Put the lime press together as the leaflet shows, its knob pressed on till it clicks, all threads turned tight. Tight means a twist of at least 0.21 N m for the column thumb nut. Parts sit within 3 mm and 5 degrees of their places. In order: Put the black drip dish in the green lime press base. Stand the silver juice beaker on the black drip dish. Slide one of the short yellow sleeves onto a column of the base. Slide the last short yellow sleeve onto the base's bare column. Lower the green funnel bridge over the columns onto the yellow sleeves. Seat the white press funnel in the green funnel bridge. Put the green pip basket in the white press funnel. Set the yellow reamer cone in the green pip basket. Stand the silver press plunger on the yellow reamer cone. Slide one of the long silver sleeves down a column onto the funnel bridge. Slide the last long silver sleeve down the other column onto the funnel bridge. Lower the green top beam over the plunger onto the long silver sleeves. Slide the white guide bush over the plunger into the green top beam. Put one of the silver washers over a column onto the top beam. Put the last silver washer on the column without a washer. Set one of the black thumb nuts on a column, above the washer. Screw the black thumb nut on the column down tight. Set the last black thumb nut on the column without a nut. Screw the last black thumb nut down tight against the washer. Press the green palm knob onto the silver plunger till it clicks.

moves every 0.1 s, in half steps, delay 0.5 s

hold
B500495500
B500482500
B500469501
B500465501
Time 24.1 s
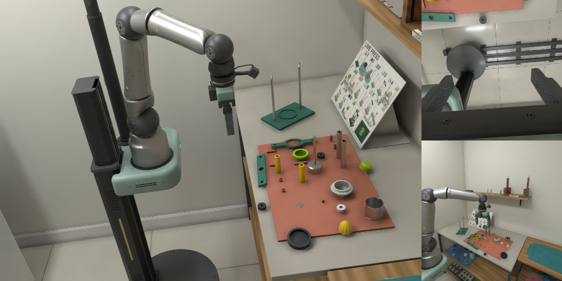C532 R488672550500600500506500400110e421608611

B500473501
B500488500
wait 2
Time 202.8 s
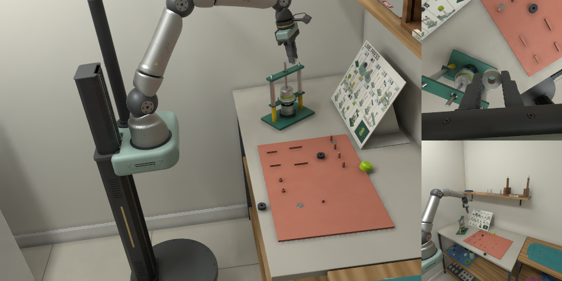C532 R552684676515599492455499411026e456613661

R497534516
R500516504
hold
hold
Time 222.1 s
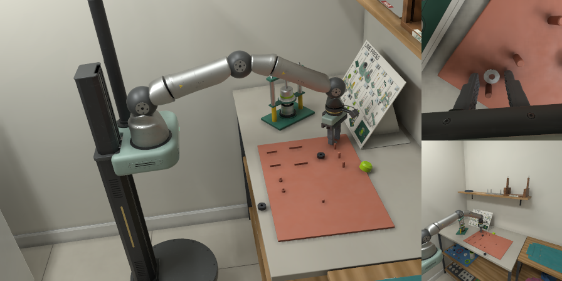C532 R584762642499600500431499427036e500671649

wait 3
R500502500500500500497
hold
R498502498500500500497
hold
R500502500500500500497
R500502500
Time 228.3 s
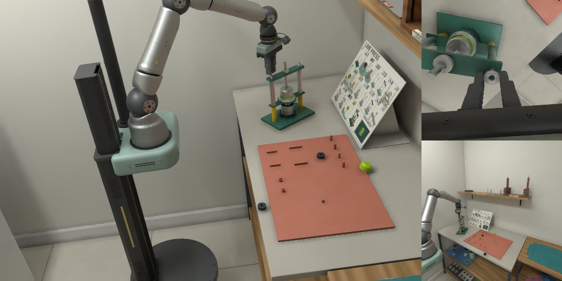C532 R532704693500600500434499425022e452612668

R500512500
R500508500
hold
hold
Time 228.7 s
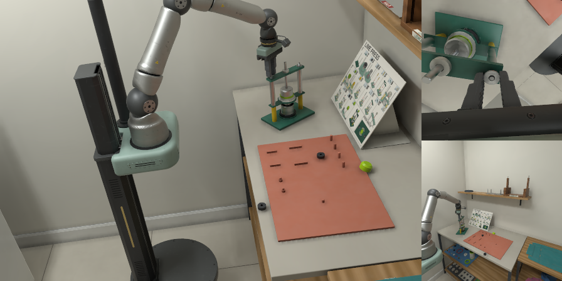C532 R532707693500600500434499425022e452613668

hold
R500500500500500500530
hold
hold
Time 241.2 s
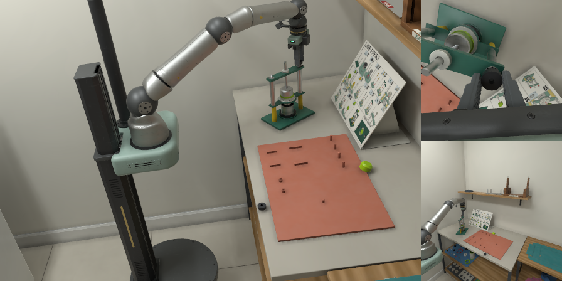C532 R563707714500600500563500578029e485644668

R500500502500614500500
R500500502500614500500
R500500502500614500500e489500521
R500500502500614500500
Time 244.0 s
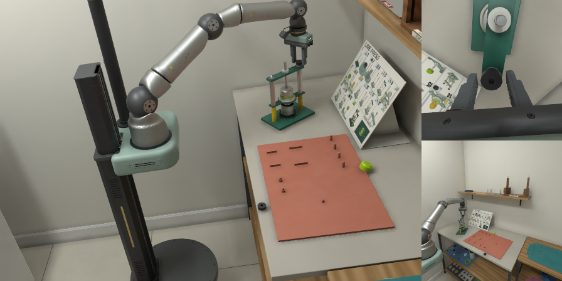C532 R563707714500600500424500565040e477645685

R500500500500388500500
R500500500500388500500
R500500500500388500500
R500500500500386500500e504502494
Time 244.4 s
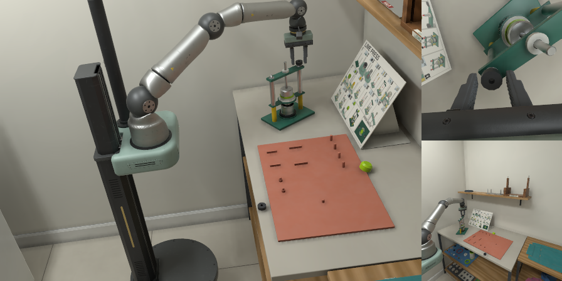C532 R563707714500600500401500489040e478644682

R500500500500386500500
R500500500498386500500
R500500498498388500500
R500502500500388500500
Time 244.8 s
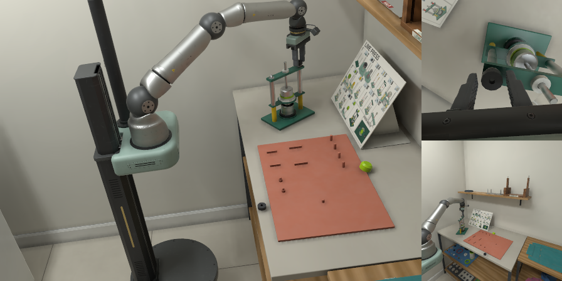C532 R563707714500600500444500417040e480643679

R500500500500386500500
R500500500500386500500
R500500500500386500500
R500500500500388500500
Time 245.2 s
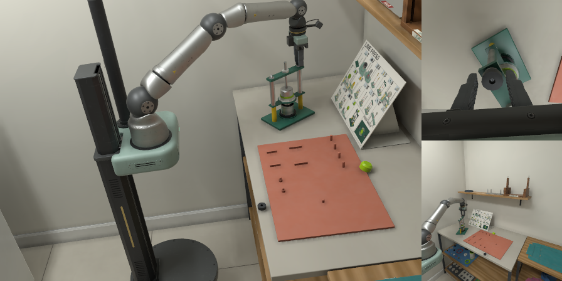C532 R563707714500600500527500404040e481643677

R500500500500388500500
R500500500500388500500
R500500500500386500500
R500500500500386500500
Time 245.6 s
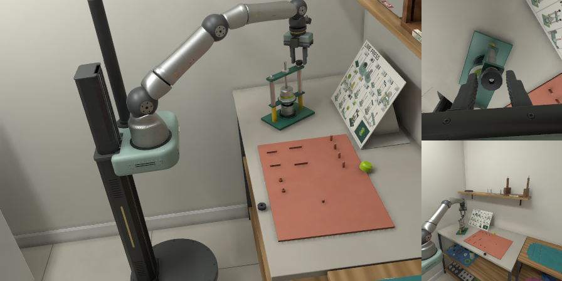C532 R563707714500600500591500458040e482643673

R500500500500388500500
R500500500500396500500
R500500500500434500500
hold
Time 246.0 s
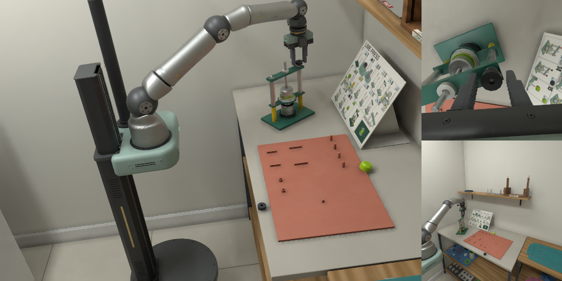C532 R563707714500600500591500541040e484644670

hold
hold
R500500500500500500480
hold
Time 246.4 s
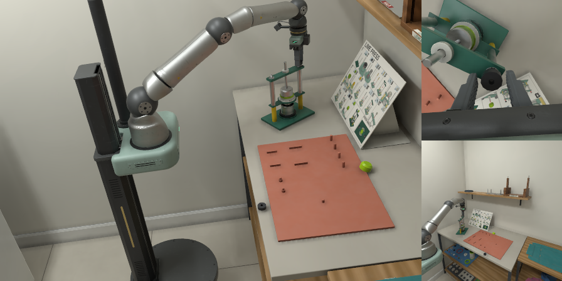C532 R563707714500600500531500595040e486645668

hold
hold
R500500500500526500500
R500500500500570500500
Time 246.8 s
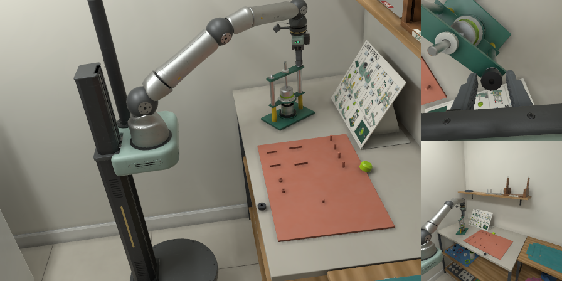C532 R563707714500600500521500598040e486645667

R500500500500600500500
R500500500500608500500
R500500500500608500500
R500500500500610500500
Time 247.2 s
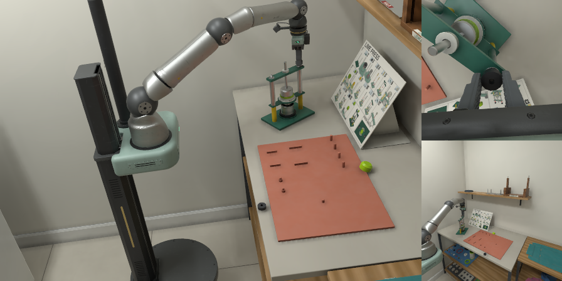C532 R563707714500600500523500597028e486645667

R500500500500610500500
R500500500498610500500
R500500500498610500500
R500500500500608500500
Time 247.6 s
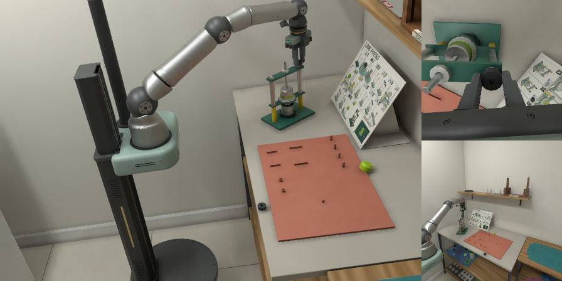C532 R563707714500600500583500556028e484644669

R500500500500610500500
R500500500500610500500
R500500500500610500500
R500500500500610500500
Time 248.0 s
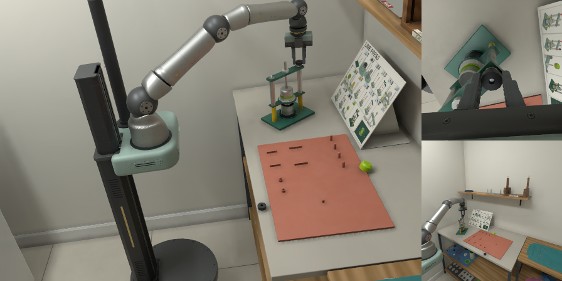C532 R563707714500600500597500476028e483644672

R500500500500608500500
R500500500500608500500
R500500500498610500500
R500500500500610500500
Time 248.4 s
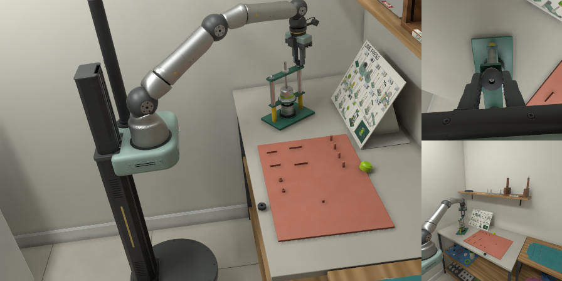C532 R563707714500600501547501412028e481643675

R500500500500610500500
R500500500500610500500
R500500500500610500500
R500500500500610500500
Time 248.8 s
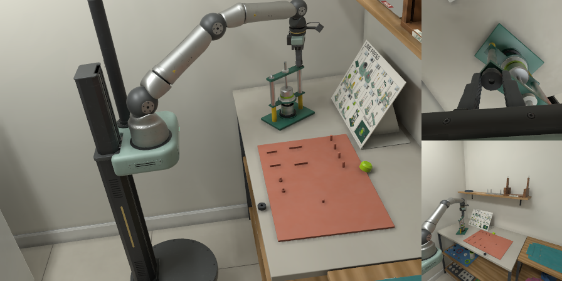C532 R563707714500600500467501406028e480643678

R500500500500610500500
R500500500500610500500
R500500500500608500500
R500500500500610500500
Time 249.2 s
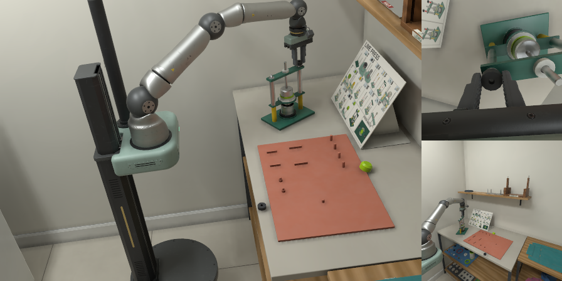C532 R563707714500600500408500461028e479644681

R500500500500586500500
R500500500500540500500
hold
hold
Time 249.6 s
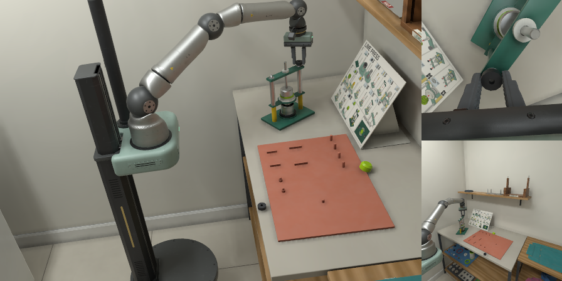C532 R563707714500600500410500543028e478645684

R500500500500472500512
R500500500500442500500
R500500500500416500500e502496496
R500500500500398500500
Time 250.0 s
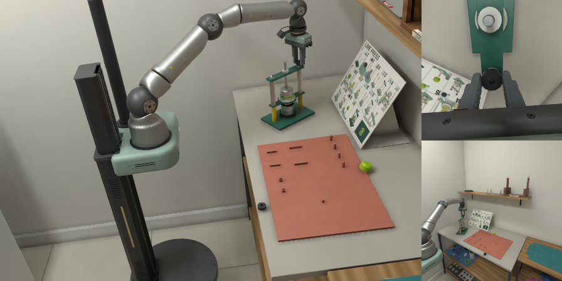C532 R563707714500600500441500580028e477646686

R500500500500392500500
R500500500500390502500
R500500500500388502500
R500502500500388500500
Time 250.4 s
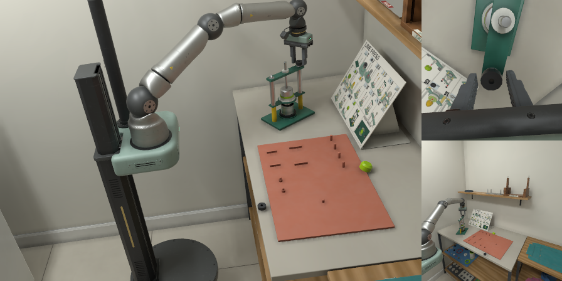C532 R563707714500600500420500559040e477645685

R500500500500390500500
R500498500500390500500
R500500500500390500500
R500500500500390500500
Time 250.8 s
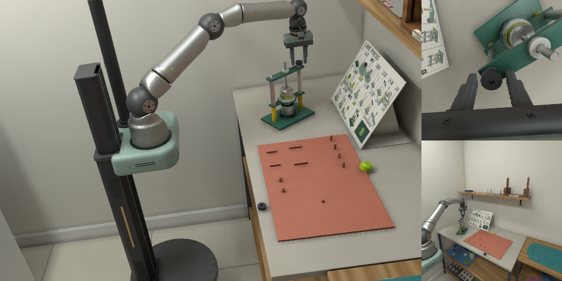C532 R563707714500600500402500481040e478645683

R500500500500390500500
R500500500500390500500
R498500500500390500500
R500502500500390500500
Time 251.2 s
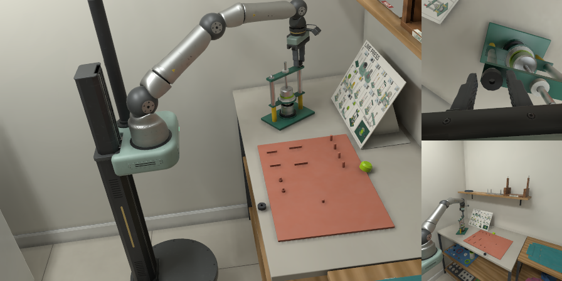C532 R563707714500600500449500414040e479644680

R500500500500390500500
R500500500498388500500
R500500500498388500500
R500500500500390502500
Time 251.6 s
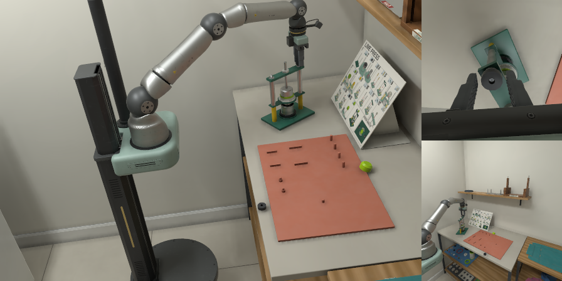C532 R563707714500600500531500405040e481643676

R500500500500390502500
R500500500500390500500
R500500500500390500500
R500500500500390500500
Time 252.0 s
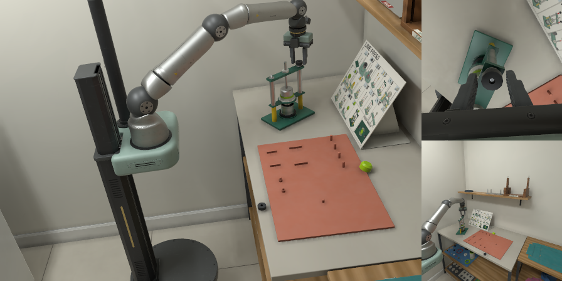C532 R563707714500600500592500460040e482643673

R502500500500390500500
R500500500500396500500
R500500500500436500500
R500500500502478500500
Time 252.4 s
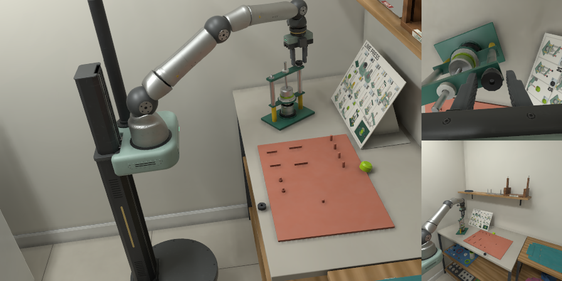C532 R563707714500600500591500542040e484644670

hold
R500500500
R500500500500502500479
hold
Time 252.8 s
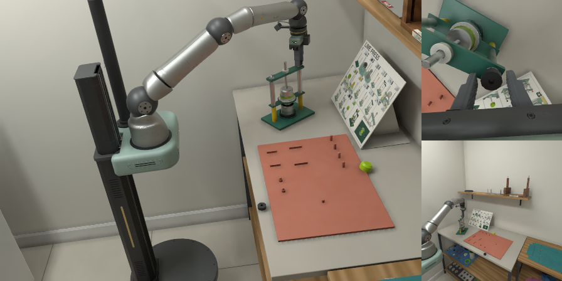C532 R563707714500600500536501593040e486645668

hold
hold
R500500500500508500500
R500500500500548500500
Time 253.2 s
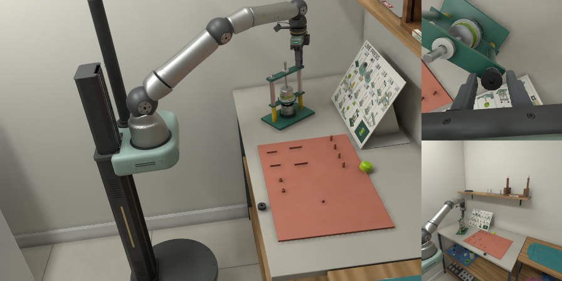C532 R563707714500600500532500595040e486645667

R500500500500592500500
R500500500500612500500
R500500500500616500500
R500500500500616500500
R500500500500616500500
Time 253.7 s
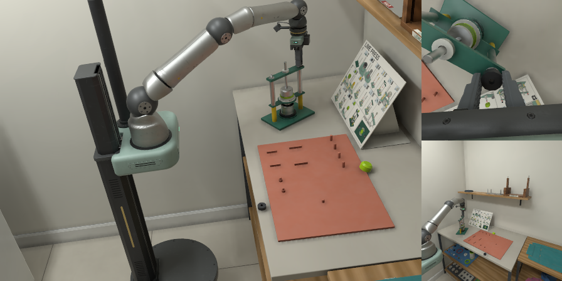C532 R563707714500600500535500594028e486645667

R500500500500616500500
R500500500500616500500
R500500500500616500500
R500500500500616500500
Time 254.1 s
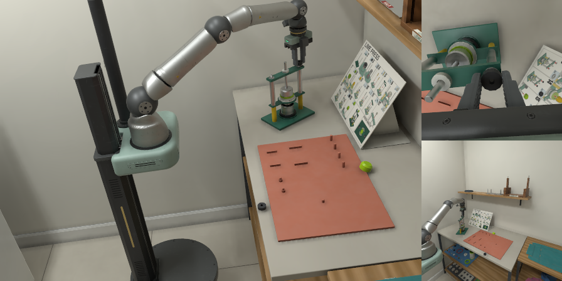C532 R563707714500600500591500542028e484644670

R500500500500616500500
R500500500500616500500e492502523
R500500500500616500500
R500500500500616500500
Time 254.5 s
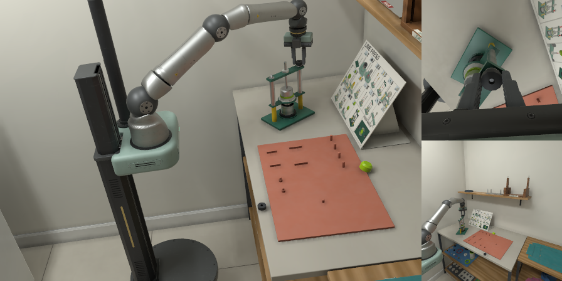C532 R563707714500600500590500456028e482643673

R500500500500616500500
R500500500500616500500
R500500500500616500500
R500500500500616500500
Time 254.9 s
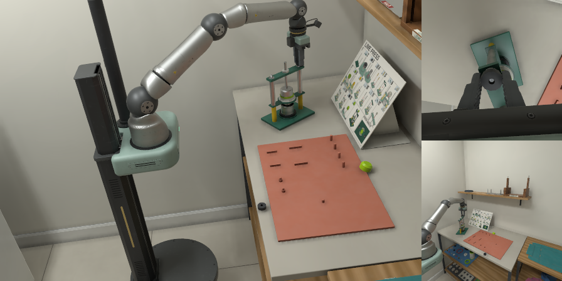C532 R563707714500600500523500403028e481643677

R500500500500616500500
R500500500500616500500
R500500500500616500500
R500500500500616500500
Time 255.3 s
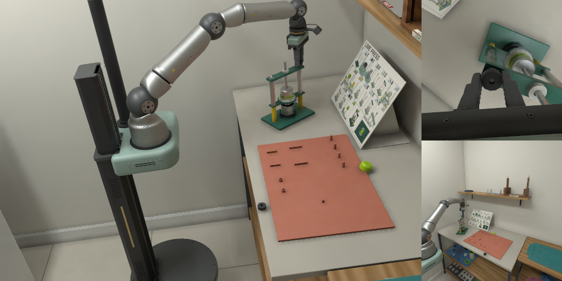C532 R563708714500600500440500420028e479644680

R500500500500616500500
R500500500500608500500
R500500500500566500500
R500500500500524500500
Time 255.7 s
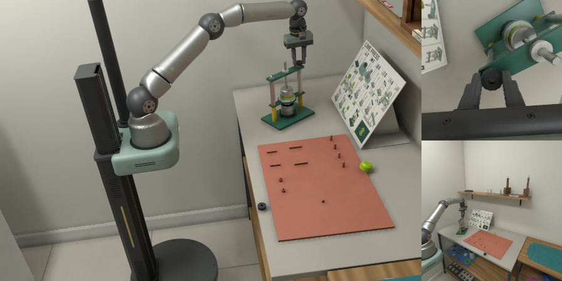C532 R563708714500600500400500496028e478645683

hold
hold
R500500500500472500512
R500500500500440500500
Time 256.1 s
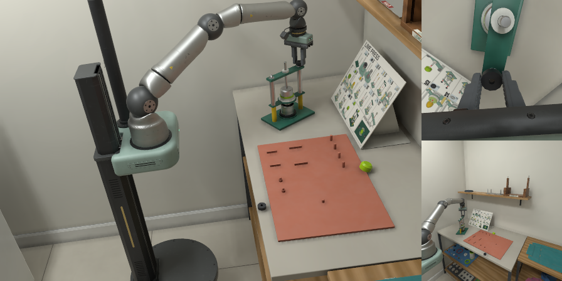C532 R563708714500600500432500573028e477646686

R500500500500416500500
R500500498500400500500
R500500498500392500500
R500500500500390500500
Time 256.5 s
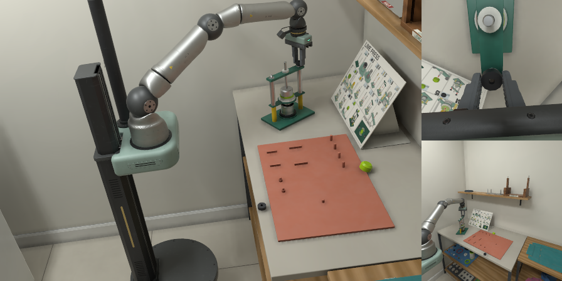C532 R563708714500600500440500580028e477646686

R500500500500390500500
R500500500500390500500
R500500500500390500500
R500500500500390500500
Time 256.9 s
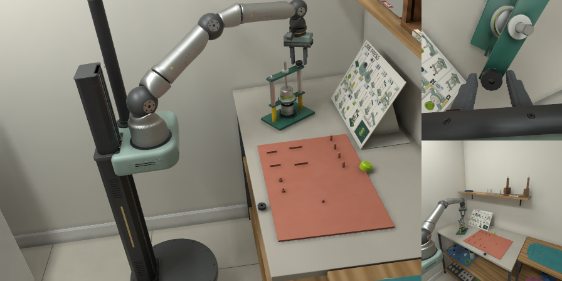C532 R563708714500600500406500533040e478645684

R500500500500390500500
R500500500500392500500
R500500500500392500500e504500494
R500500500500390500500
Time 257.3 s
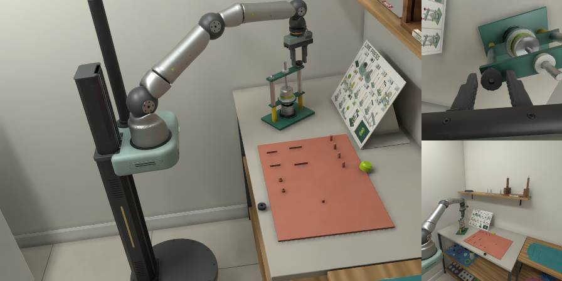C532 R563708714500600500413500452040e479644681

R498500500498390500500
R500500500500390500500
R500500500500390500500
R500502500500390500500
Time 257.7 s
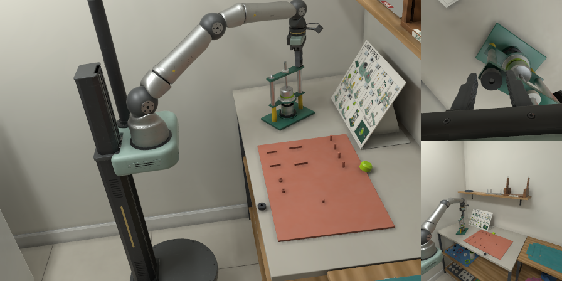C532 R563708714500600500477500403040e480643678

R500500500500390500500
R500500500500390500500
R500500500500392500500
R500500500500390500500
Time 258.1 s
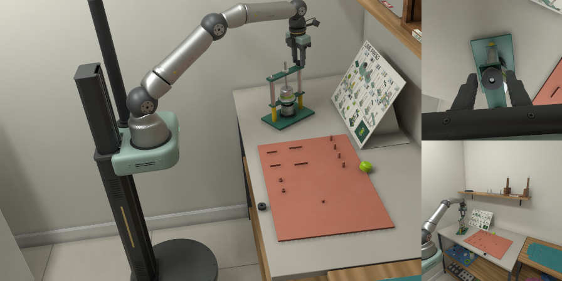C532 R563708714500600500557500418040e481643675

R500500500500390500500
R500500500500390500500
R500500500500390500500
R500500500500398500500
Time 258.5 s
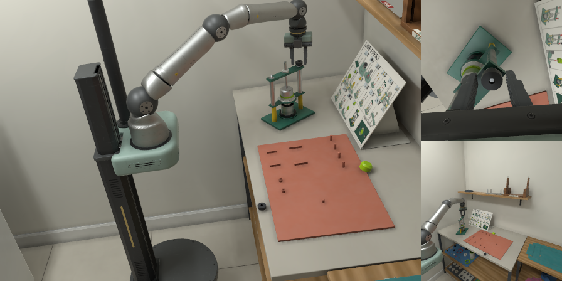C532 R563708714500600500599500488040e483643672

R500500500500438500500
R500500500500478500500
hold
hold
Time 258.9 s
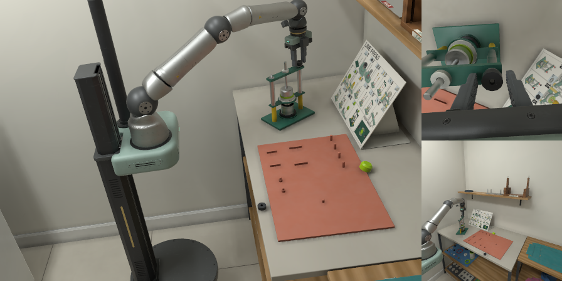C532 R563708714500600500575500566040e484644669

R500500500500502498480
hold
R500500500500500500500
hold
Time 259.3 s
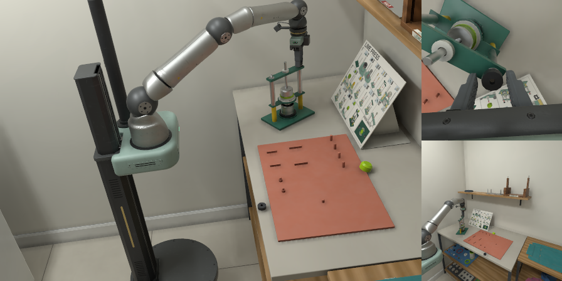C532 R563708713499600500535500594040e485645668

R500500500500508500500
R500500500500548500500
R500500500500592500500
R500500500500612500500
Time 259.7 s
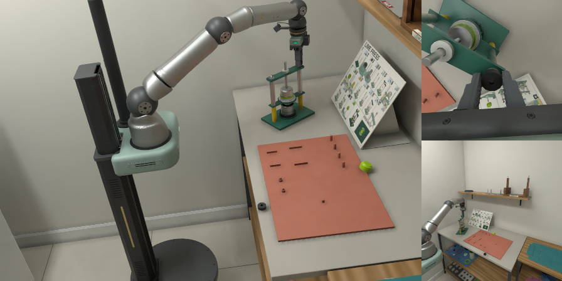C532 R563708714500600500536500593028e485644668

R500500500500616500500
R500500500500616500500
R500500500500616500500
R500500500500616500500
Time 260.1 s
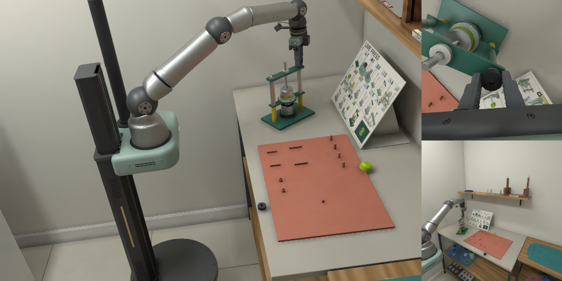C532 R563708714500600500550500587028e485644668

R500500500500614500500
R500500500500614500500
R500500500500616500500
R500500500500616500500
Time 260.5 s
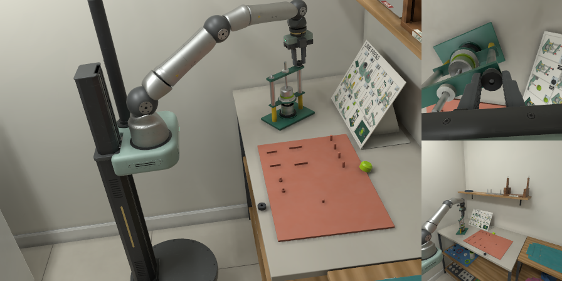C532 R563708714500600500598500518028e483643671

R500500500500616500500
R500500500500616500500
R500500500500614500500
R500500502500614500500
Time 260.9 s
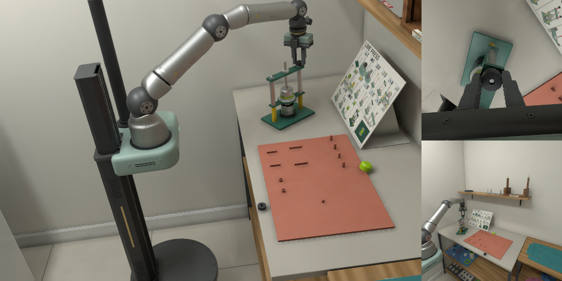C532 R563708714500600500577500436028e482643674

R500500502500616500500
R500500502500616498500
R500500502500616498500
R500500502500616500500
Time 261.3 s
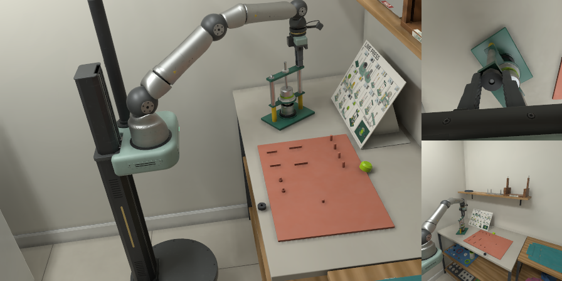C532 R563708714500600500499500400028e481644677

R500500502500616500500
R500500502500614498500
R500500502500614498500
R500500502500616498500
